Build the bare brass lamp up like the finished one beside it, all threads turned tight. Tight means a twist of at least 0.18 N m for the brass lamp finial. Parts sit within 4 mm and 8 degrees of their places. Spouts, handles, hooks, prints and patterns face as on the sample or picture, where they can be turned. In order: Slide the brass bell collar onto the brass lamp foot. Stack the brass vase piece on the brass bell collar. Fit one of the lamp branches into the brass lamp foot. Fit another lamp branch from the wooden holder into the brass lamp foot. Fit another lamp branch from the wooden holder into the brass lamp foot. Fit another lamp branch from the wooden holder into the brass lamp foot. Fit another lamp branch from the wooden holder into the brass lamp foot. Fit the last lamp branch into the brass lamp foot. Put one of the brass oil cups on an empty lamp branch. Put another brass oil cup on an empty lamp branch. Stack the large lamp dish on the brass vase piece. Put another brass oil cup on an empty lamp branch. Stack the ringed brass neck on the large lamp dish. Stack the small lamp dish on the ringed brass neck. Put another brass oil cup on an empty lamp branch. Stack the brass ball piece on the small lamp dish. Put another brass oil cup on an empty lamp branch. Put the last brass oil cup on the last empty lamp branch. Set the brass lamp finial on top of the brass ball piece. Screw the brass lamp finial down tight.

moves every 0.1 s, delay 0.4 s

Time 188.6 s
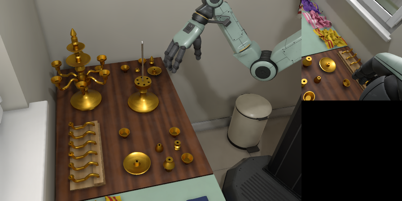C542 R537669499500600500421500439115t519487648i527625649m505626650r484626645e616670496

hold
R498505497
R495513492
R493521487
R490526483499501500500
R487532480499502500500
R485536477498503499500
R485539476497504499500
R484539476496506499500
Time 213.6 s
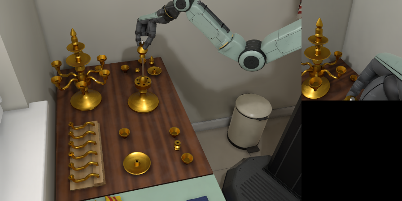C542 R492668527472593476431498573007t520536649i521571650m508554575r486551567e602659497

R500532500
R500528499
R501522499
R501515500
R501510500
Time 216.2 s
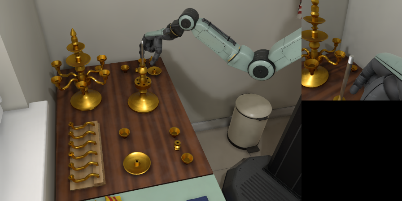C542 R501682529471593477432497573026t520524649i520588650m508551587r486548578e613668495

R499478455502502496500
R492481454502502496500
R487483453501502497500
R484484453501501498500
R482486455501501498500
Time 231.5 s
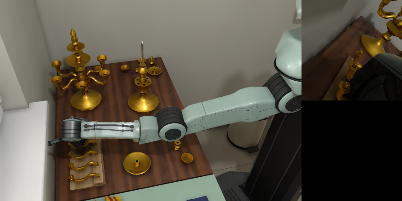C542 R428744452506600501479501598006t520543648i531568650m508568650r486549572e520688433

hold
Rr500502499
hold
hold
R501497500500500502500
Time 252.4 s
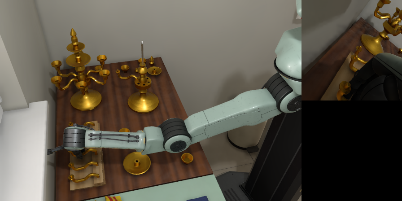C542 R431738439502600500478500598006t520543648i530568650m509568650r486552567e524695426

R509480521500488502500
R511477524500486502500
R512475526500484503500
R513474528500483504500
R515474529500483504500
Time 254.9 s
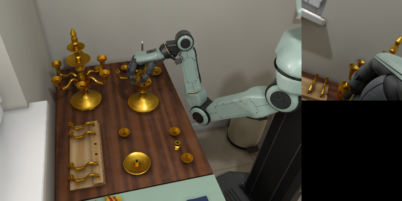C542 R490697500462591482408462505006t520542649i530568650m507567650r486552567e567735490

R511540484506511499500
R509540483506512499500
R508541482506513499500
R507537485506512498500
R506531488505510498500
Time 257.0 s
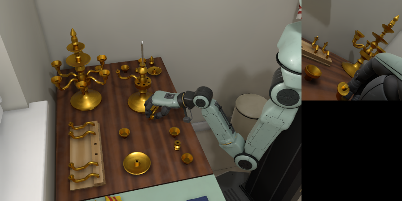C542 R503729487460591515415458531006t519542649i530568650m508567649r486552567e607752450

R500480500e500480500
R501480500e500480500
R501480500e499480500
R500481500e500481500
R500480500e499480500
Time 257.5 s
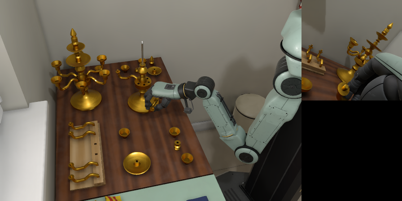C542 R503716487460591515415458531006t519542649i530568650m508567649r486552567e606740450

R500481500e500480500
R500481500e501480500
R500480500e500480500
R500479500e499480500
R500480499e500480500
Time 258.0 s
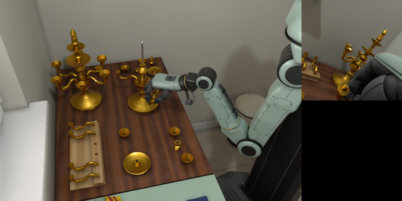C542 R503705487460591515415458531006t519542649i530568650m508567649r486552567e606729450

R501479499e499480500
R501479500e499480500
R500480500e499480500
R500481500e500480500
R500481500e500480500
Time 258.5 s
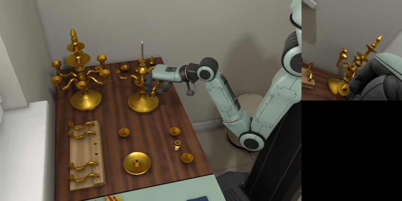C542 R503695487460591515415458531006t519542649i530568650m508567649r486552567e606718450

R500481500e500480500
R500480500e500480500
R501479500e499480501
R501481500e500481500
R500482500e500481500
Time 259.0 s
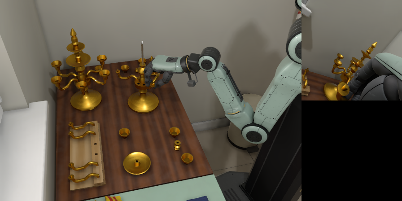C542 R503684487460591515415458531006t519542649i530568650m508567649r486552567e606707450

R500480500e499480500
R500479500e499480500
R500479500e499480500
R500479500e499480500
R500479499e499480500
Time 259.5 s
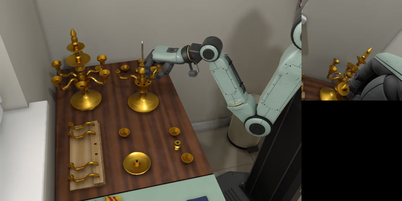C542 R503673487460591515415458531006t519542649i530568650m508567649r486552567e606697450

R500481499e501480500
R501480500e500480500
R501481500e500480500
R500480500e499480500
R500480500e499480500
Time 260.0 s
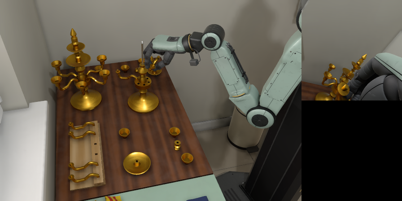C542 R503661487460591515415458531006t519542649i530568650m508567649r486552567e606685450

R500480500e499480500
R500480500e500480500
R501480500e500480500
R501481500t501525491i499489496m499489495e500480500
R500482500e501481499
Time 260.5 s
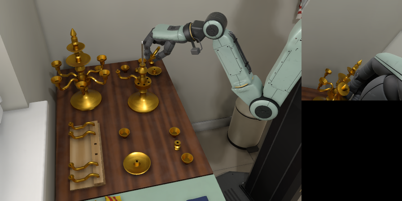C542 R503651487460591515415458531006t519542649i530568650m508567649r486552567e606674450

R500486500e504481498
R500489499e504485498
R501492499e502491499
R500495500501500500500e499496500
hold
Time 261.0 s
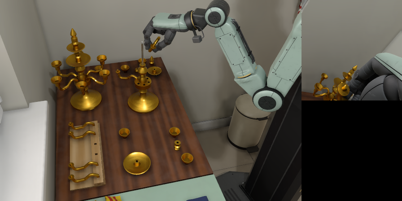C542 R503640487460591515415458531006t519542649i531567650m508567650r486552567e607664450

hold
hold
hold
R503511506500499500500
R505524512500498499500
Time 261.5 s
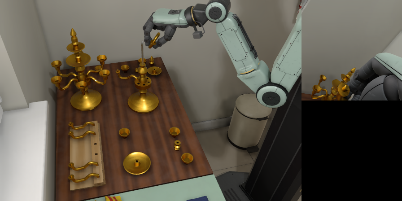C542 R503638487460591515415458530006t519542649i531567650m507567650r486552567e607661449

R507534516501497499500
R508539519503495499500
R508543520503492498500
R508545520504489497500
R509546521505487497500
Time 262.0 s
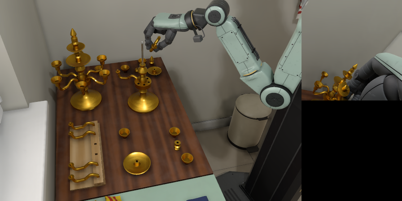C542 R505647491461591515413458527006t519542649i531567650m507567650r486552567e614662447

R509545521505486497500
R508542520505484496500
R508539518505483496500
R507536516505483496500
R506533516505483497500
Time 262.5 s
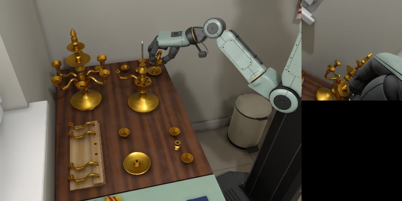C542 R509673503462592513408461505006t519542649i531567650m507567650r486552567e619662444

R506529515504483497500
R506527513504483496500
R504524512504483496500
R504522511504483496500
R503519511503483496500
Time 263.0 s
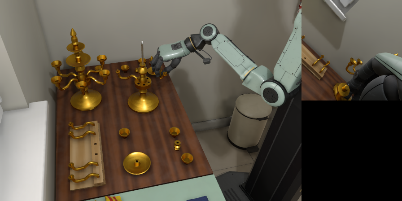C542 R513693512464593509410467471006t519542649i531567650m507567650r486552567e612661453

R503516510503483495500
R502513509502483495500
R502511507502483495500
R501508506502483494500
R500506505502483493500
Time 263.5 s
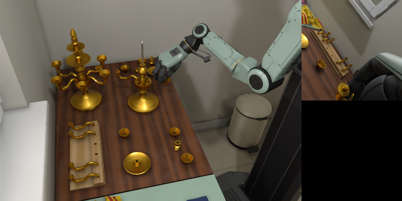C542 R515705518468595504423476441006t519542649i531567650m507567650r486552567e603658467

R499503504502483493500
R498500503502484492500
R497496502502485491500
R497494501502485491500
R497493500502487491500t502525491i497489496
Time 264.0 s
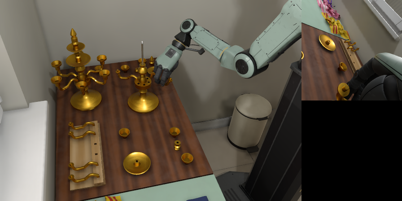C542 R516710521478597499445486418006t519542649i531567650m507567650r486552567e591651481

R497492498502489492500
R497494497501492493500
R498498498501495495500
R498499499501497497500
hold
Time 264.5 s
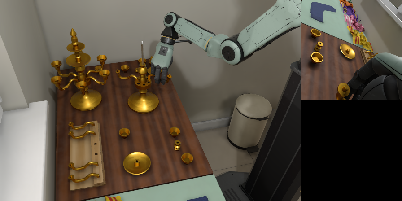C542 R515708521494600499468497405006t519542649i530568650m507567650r486552567e579644489

R500499500500499499500
hold
hold
Ri498488495
hold
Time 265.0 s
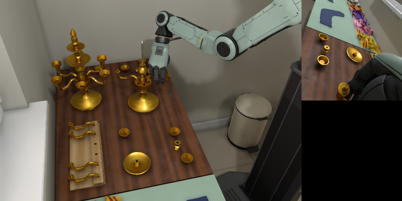C542 R514707521500600500473500404006t519542649i530568650m507567650r486552567e576641490

R500500499502501500500
R500501498505501499500
R500502497506500498500
R500502496505500498500
R500502498
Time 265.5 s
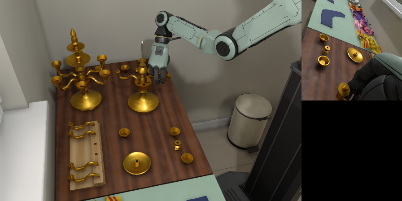C542 R514708521501600501473501404006t519542649i530567650m507567650r486552567e576642489

R500502500501500500500
R500502500
R501502500
hold
R500501499
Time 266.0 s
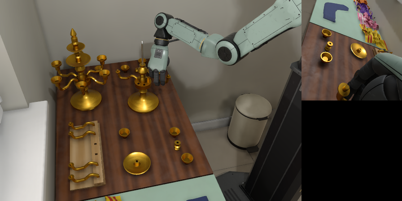C542 R514709520503600508473508404006t519542649i530567650m507567650r486552567e577644486

hold
R500500500
hold
hold
hold
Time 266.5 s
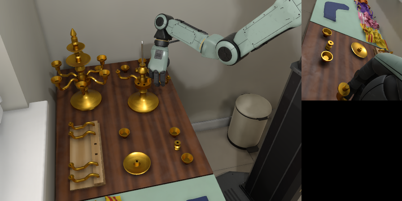C542 R514710520503600508473508404006t519542649i530567650m507567650r486552567e577644486

R500502499500500502500
R501505499501501503500
R501506499
R501505499
R500505500
R500504500
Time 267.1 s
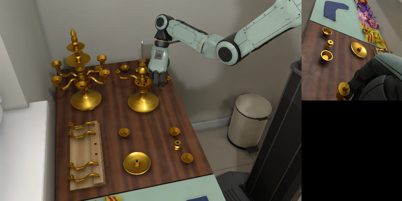C542 R514711520501600508472508404006t519542649i530567650m507567650r486552567e578645485

R500502500
hold
hold
R500499500500499500500t502519494i499491497m500491496
Rt501507498i500497499m500497499
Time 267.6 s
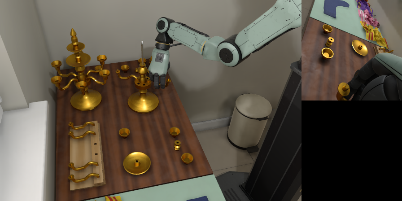C542 R514714520500600509472508404006t519542649i530567650m507567650r486552567e578645485

Rt500499500i500501500m500501500
hold
R501499499500501500500i499501500m500501500
Rt500500499
R500497500t500497500i500503500m500503500
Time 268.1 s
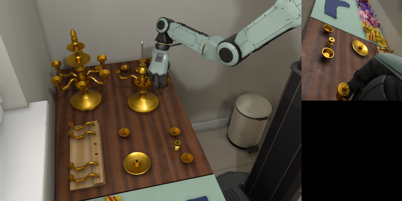C542 R514714520500600509472508404008t519541649i531569650m508568650r486552567e578644485

R500495500500500501500t500493500i500507500m500507500r500499503
R500493501500501503500t500494500i501507500m500507499r500499506
R501492501500503506500t501497500r500499506
R501492501500506509500t501500500r500499507
R502494501500508510500r500499506
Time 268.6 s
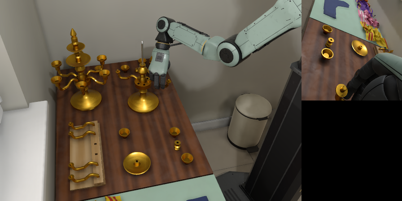C542 R514713520500600509472508404016t519537649i530572650m508572650r486551568e578645485

R502494502500510511500r500498505
R502494502501512512500
R503494502502514511500
R504494501502514509500
R504494501502515508500
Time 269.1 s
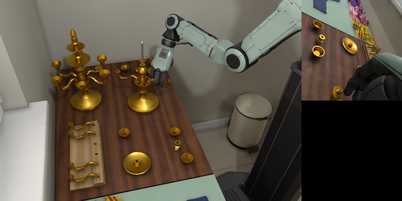C542 R514708521484598509459502409023t520535649i531577650m508577649r487549578e587650480

R503494500501516507500
R503494500501517505500
R504494500502518503500
R504494500501518502500
R504494499500517502500
